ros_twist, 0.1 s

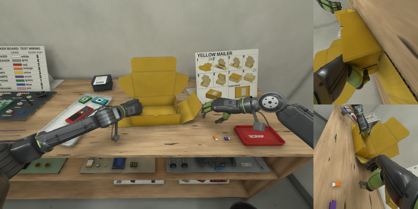R 507 -251 67, 29 13 -95, 42 88 25, 47, tips 15 16 125, 21 77 125, 4 78 125, -13 79 122, -28 80 110. L 615 119 43, 88 16 -45, -18 98 0, 0, tips 16 -37 106, 19 -50 107, 7 -45 63, -10 -43 56, -22 -42 51. Base. Head 0 39. Camera 106 -1 472, 78 0 -63, 0 -100 0

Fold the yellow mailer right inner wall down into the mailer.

right_twist: {linear: {x: 0.198, y: 0.017, z: 0.004}, angular: {x: 0.22, y: -0.28, z: -0.04}}
right_gripper: {position: 0.046}
right_thumb: {thumb_x: 0.000, thumb_y: 0.000, thumb_z: 0.000}
right_index: {index_x: 0.000, index_y: 0.000, index_z: 0.000}
right_middle: {middle_x: 0.000, middle_y: 0.000, middle_z: 0.000}
right_ring: {ring_x: 0.000, ring_y: 0.000, ring_z: 0.000}
right_little: {little_x: 0.000, little_y: 0.000, little_z: 0.000}
left_twist: {linear: {x: 0.000, y: 0.000, z: 0.000}, angular: {x: 0.00, y: 0.00, z: 0.00}}
left_gripper: {position: 0.000}
left_thumb: {thumb_x: 0.000, thumb_y: 0.000, thumb_z: 0.000}
left_index: {index_x: 0.000, index_y: 0.000, index_z: 0.000}
left_middle: {middle_x: 0.000, middle_y: 0.000, middle_z: 0.000}
left_ring: {ring_x: 0.000, ring_y: 0.000, ring_z: 0.000}
left_little: {little_x: 0.000, little_y: 0.000, little_z: 0.000}
cmd_vel: {linear: {x: 0.000, y: 0.000}, angular: {z: 0.00}}
head: {pan: 0.00, tilt: 0.00}
